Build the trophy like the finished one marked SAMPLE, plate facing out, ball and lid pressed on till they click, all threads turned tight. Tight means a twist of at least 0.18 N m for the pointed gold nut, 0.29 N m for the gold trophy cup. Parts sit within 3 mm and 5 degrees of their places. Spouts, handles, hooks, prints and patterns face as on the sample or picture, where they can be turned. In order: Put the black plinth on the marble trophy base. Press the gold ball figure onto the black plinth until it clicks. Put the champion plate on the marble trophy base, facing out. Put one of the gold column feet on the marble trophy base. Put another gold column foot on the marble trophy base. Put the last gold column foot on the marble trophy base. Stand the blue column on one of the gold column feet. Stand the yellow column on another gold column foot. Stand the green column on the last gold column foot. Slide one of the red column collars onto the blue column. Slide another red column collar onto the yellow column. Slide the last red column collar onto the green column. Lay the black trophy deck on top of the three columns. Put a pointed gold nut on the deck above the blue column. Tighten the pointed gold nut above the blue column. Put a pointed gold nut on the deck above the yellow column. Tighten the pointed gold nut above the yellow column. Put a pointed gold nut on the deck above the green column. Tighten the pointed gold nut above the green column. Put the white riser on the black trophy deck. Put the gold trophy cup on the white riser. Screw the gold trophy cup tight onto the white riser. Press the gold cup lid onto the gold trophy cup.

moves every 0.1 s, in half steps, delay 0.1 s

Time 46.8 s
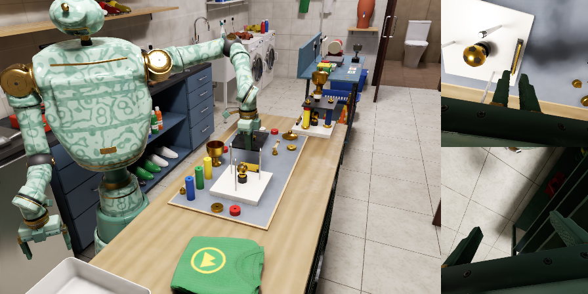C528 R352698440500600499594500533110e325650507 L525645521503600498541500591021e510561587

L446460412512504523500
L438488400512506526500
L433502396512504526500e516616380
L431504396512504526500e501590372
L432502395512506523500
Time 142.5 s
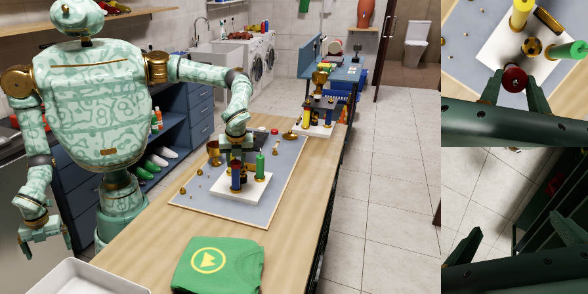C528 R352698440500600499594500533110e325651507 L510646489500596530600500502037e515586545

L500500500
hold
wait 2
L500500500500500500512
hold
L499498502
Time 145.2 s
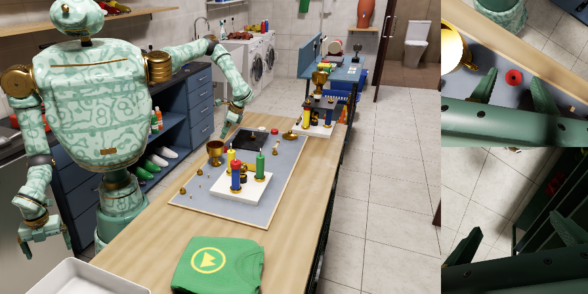C528 R352698440500600499594500533110e326652507 L498663576456590503509501600054e487569619

L499524502e507512495
L499508502e507500495
L500500500e500500500
Le500498500
hold
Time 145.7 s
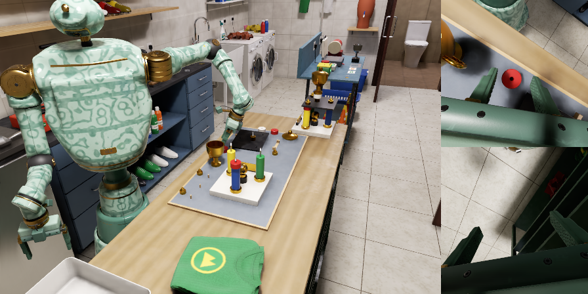C528 R352699440500600500594500533110e326652507 L498667577456590504508500600054e489570618

hold
L500514500
L501530498
L503540500
L503540500
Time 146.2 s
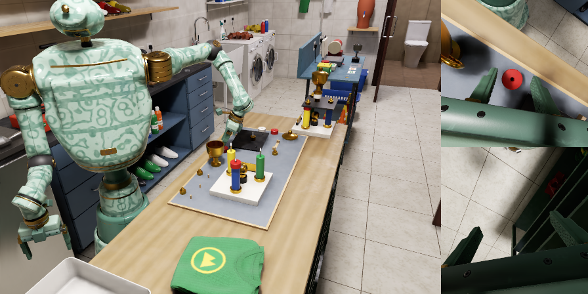C528 R352698440500600499594500533110e326652507 L499671576456590504508500600054e491572616

L500534500e511520491
L500526500e504520495
Le501512498
L500504500
hold
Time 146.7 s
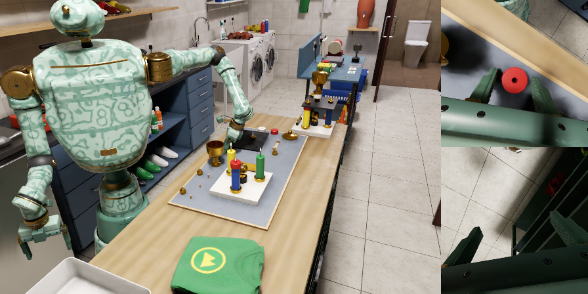C528 R352699440500600500594500533110e326652507 L499678576456590504508500600054e493576614

L500500500498502499471
hold
L500498500500500500500
hold
hold
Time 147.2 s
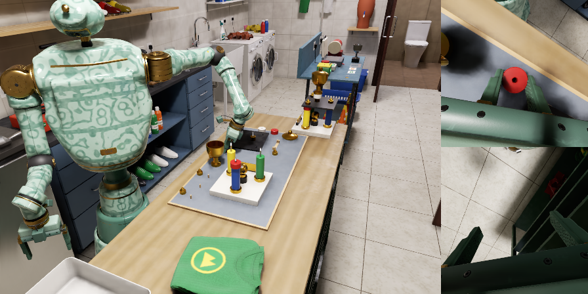C528 R352698440500600499594500533110e325651507 L499678576457590504509500600036e493576614

hold
L500480500
L498456499
L498424496500502500500
L499400489500508500500e476454519
L503394466502522501500e493458502
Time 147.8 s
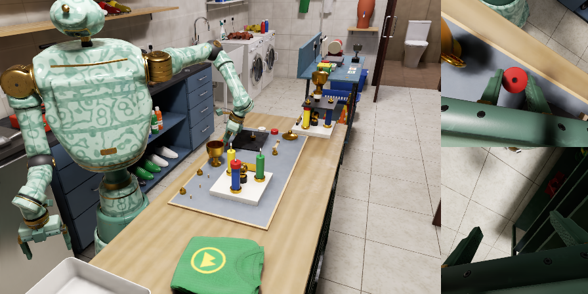C528 R352698440500600499594500533110e325651507 L499667576457590504510500599036e490571617

L507400443502536501500e521468476
L508418420500550503500e546484455
L509434406500558503500e563500435
L510444398500564500500e570512421
L511446397500566500500e568522411
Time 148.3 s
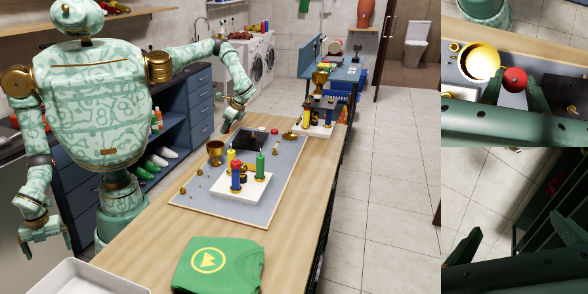C528 R352698440500600500594500533110e325651507 L501643555464590523554500584036e500565605

L513446395500564500500e563528404
L513448395502564501500e557534393
L514448394500564500500
L513454398500562500500
L513482414500552500500
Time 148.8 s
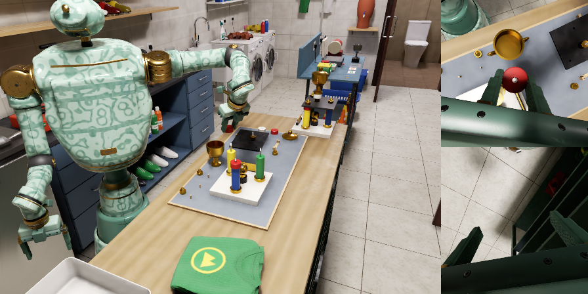C528 R352698440500600499594500533110e325651507 L505629528482590540591500541036e514574578

L509514434500540500500
L505530463500524500500
L502530486
L498520499
hold
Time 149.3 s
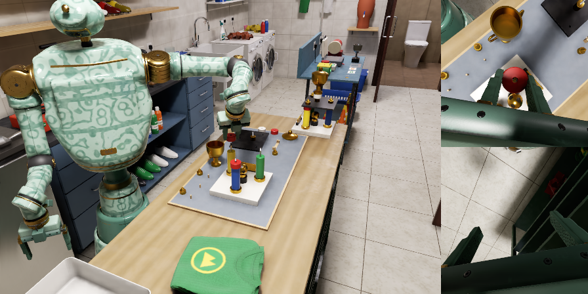C528 R352698440500600499594500533110e325651507 L507635518490590543597500522036e516579567

hold
hold
L500500500
L502506501
L500510500
L500510500
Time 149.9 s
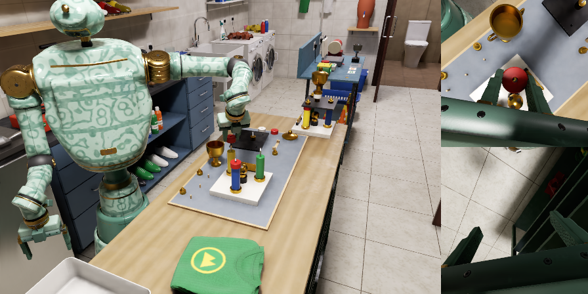C528 R352698440500600499594500533110e325651507 L507636518490590543597500522036e516579567

L500508500
L499508502
L499510502
L500512500
L500510500
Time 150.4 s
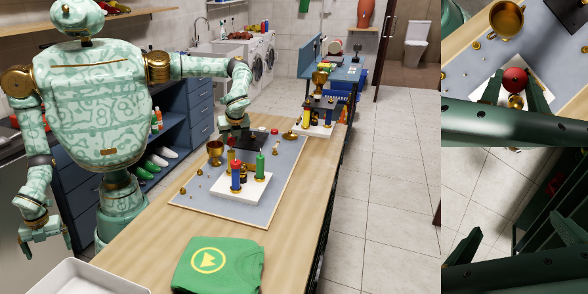C528 R352698440500600499594500533110e325651507 L507639518490590543597500522036e516580567

L500510500
L499508502
L500506500
L500502500
hold
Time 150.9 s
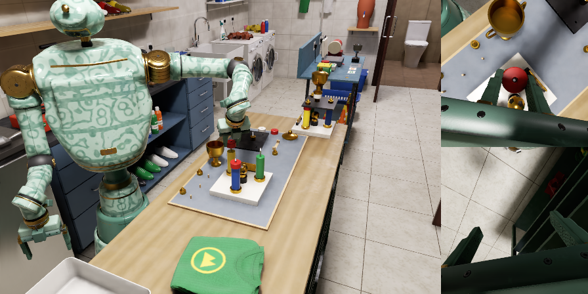C528 R352698440500600500594500533110e325651507 L507641518490590543597500523036e516581567

hold
L499508502
L500518500
L500520500
L500516500
L499512502
